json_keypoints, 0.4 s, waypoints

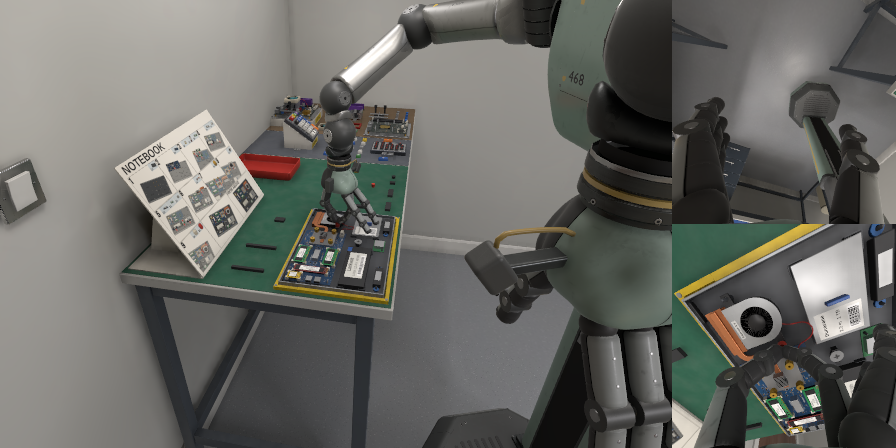R 437 -406 50, 1 0 -100, -79 62 0, 0, tips 0 -10 145, 23 97 133, 0 4 145, -23 96 135. L 394 363 360, 0 0 -100, 1 -100 0, 126, tips 0 76 145, 23 -74 147, 0 -74 147, -23 -74 147. Base. Camera 592 545 620, -13 -84 -52, -99 15 0
{"right": {"points": [436.7, -405.9, 170.5, 445.3, -411.7, 50.5, 429.6, -399.4, 50.5], "thumb": [0.0, -9.6, 144.6], "index": [23.0, 96.9, 133.4], "middle": [0.0, 3.6, 144.5], "ring": [-23.0, 96.4, 134.6]}, "left": {"points": [393.7, 362.4, 479.6, 394.6, 289.6, 359.4, 393.4, 435.7, 359.7], "thumb": [0.0, 75.7, 144.9], "index": [23.0, -74.0, 146.6], "middle": [0.0, -74.0, 146.6], "ring": [-23.0, -74.0, 146.6]}, "base": [0.0, 0.0, 0.000]}

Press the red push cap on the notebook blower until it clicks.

{"right": {"points": [438.1, -406.6, 164.7, 446.6, -412.4, 44.7, 430.6, -399.9, 44.7], "thumb": [0.0, -6.9, 143.5], "index": [23.0, 94.5, 134.8], "middle": [0.0, 2.4, 145.1], "ring": [-23.0, 96.8, 134.4]}, "left": {"points": [396.4, 361.3, 479.1, 397.0, 288.8, 358.7, 395.8, 434.9, 359.4]}, "base": [0.1, 0.0, 0.001]}
